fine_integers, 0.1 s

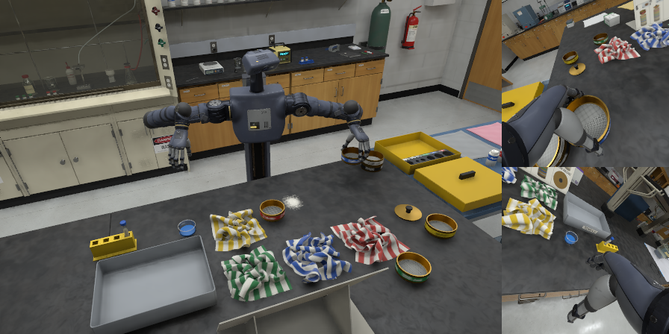R 440 -370 182, 0 0 -100, 96 -27 0, 96, tips 15 -12 123, 21 106 124, 4 106 125, -13 107 122, -28 104 102. L 423 404 126, 13 -27 -96, -90 -44 1, 96, tips 15 13 123, 21 -105 124, 4 -102 125, -13 -99 122, -28 -97 105. Base. Camera 1709 -149 899, -85 5 -52, 9 99 -5
43971,-36954,18208,-25066,-18907,-57,9600,1495,-1204,12306,2111,10565,12424,395,10633,12532,-1255,10668,12163,-2815,10436,10223,42258,40429,12632,25111,-15572,3752,9600,1488,1255,12287,2130,-10543,12432,374,-10239,12546,-1296,-9932,12214,-2813,-9736,10549,0,0,0

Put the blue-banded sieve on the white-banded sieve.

43974,-37001,18184,-25070,-18906,-54,9600,1492,-1200,12307,2112,10562,12425,393,10631,12533,-1256,10666,12164,-2816,10434,10224,40557,43890,12917,25552,-15094,3752,8669,1568,-2713,12676,1890,-8243,12923,452,-8803,12550,-1199,-9641,12236,-2814,-9785,10549,-1,2,1
